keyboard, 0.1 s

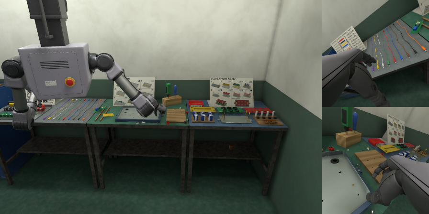R -22 745 1559, -10 94 32, 86 -8 50, 25, tips 15 18 124, 23 74 125, 5 44 74, -11 40 66, -27 38 59. L -914 591 1440, 0 100 0, 19 0 -98, 96, tips 15 12 123, 26 -105 124, 5 -106 125, -16 -106 122, -40 -102 103. Base. Camera 1599, 0 40 92, 100 1 0

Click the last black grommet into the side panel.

R> d21 f1 s6 e4 j1
